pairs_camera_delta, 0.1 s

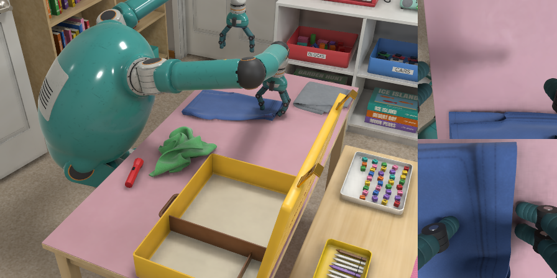R 234 -113 1819, -2 81 59, 91 26 -32, 53, tips 0 -36 146, 12 35 147, -12 34 147. L 115 -377 1987, 2 82 57, 91 22 -34, 109, tips 0 64 145, 12 -62 147, -12 -62 147. Base. Camera 978, -1 -82 -58

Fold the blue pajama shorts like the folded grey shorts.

R: position x=+0 y=+3 z=+2 rotation rx=-0.2 ry=+0.0 rz=-0.1 grip=-9 thumb thumb_x=+0 thumb_y=+5 thumb_z=+0 index index_x=+0 index_y=-5 index_z=+0 middle middle_x=+0 middle_y=-5 middle_z=+0 | L: position x=+1 y=+0 z=+0 grip=+1 thumb thumb_x=+0 thumb_y=+0 thumb_z=+0 index index_x=+0 index_y=+0 index_z=+0 middle middle_x=+0 middle_y=+0 middle_z=+0 | base forward=+0 left=+0 turn_left=+0.0
